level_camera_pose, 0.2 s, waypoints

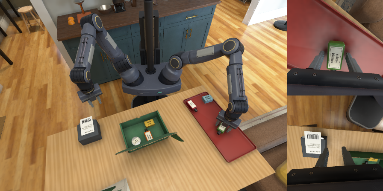R -315 689 500, 0 100 2, 87 -1 49, 35. L 429 880 424, 0 100 0, 75 0 -66, 58. Base. Camera 901, -5 78 62, 100 6 0
R421672375500600502587499549035 L607720356500600500575500434058 B500500500

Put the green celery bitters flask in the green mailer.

L607720356500600500575500434036
